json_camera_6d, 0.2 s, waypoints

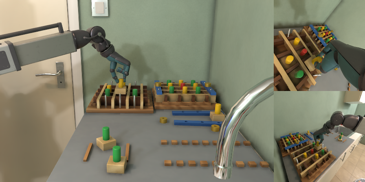R -72 -49 1153, -1 96 28, 93 -10 35, 1, tips 15 33 121, 16 64 122, 7 33 70, -8 29 65, -17 31 56. Base. Camera 1338, 1 -96 -29
{"arm": {"position": [-0.072, -0.049, 1.153], "rotation": [-0.367, -0.267, 0.891, 0.930, -0.099, 0.353], "gripper": 0.001, "thumb": [0.015, 0.033, 0.121], "index": [0.016, 0.064, 0.122], "middle": [0.007, 0.033, 0.070], "ring": [-0.008, 0.029, 0.065], "little": [-0.017, 0.031, 0.056]}, "base": [0.000, 0.000, 0.000]}

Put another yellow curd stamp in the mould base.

{"arm": {"position": [-0.071, -0.044, 1.154], "rotation": [-0.375, -0.249, 0.893, 0.927, -0.120, 0.355], "gripper": 0.000, "thumb": [0.017, 0.046, 0.116], "index": [0.017, 0.052, 0.120], "middle": [0.007, 0.032, 0.070], "ring": [-0.008, 0.029, 0.063], "little": [-0.017, 0.031, 0.058]}, "base": [0.000, 0.000, 0.000]}
